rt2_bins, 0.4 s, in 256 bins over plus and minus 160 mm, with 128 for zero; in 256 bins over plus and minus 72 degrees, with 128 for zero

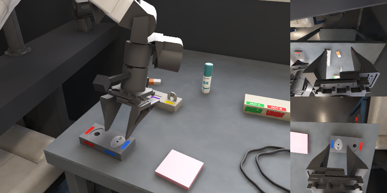R 449 -288 835, -8 -27 -96, -97 23 2, 52. L 268 64 986, 3 -1 -100, 5 100 0, 75. Camera 635 -690 1193, -24 81 -53, 96 28 -1

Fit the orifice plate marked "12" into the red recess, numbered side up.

0 154 181 152 162 117 118 77 128 128 128 128 128 128 0
